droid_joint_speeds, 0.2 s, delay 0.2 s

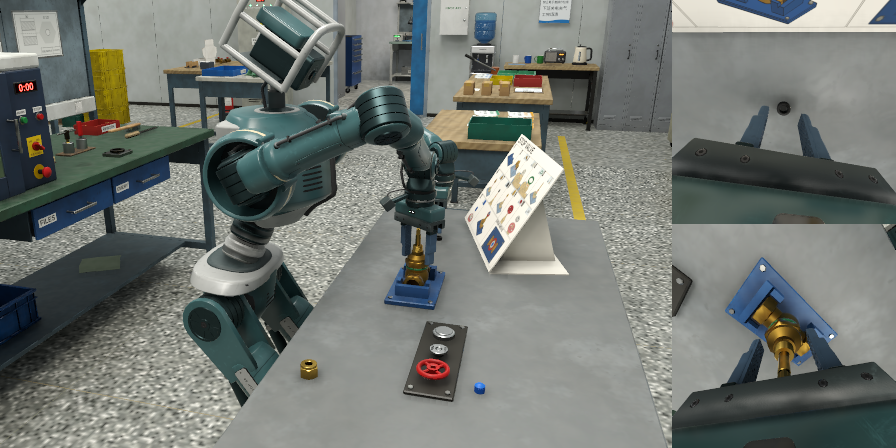R joints 118 9 -119 109 -68 60 32, 357 1 907, 0 0 -100, -83 56 0, 61. L joints 111 77 -125 120 -93 76 -138, 361 346 861, -1 0 -100, 0 -100 0, 42. Torso joints 348. Base. Camera 557 -1316 1434, -27 91 -32, 96 28 -1

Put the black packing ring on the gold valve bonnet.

[0.01, -0.01, 0.00, 0.00, 0.01, 0.00, 0.02, 0.68, 0.00, 0.00, 0.00, 0.00, 0.00, 0.00, 0.00, 0.62, 0.000, 0.000, 0.000, 0.00]
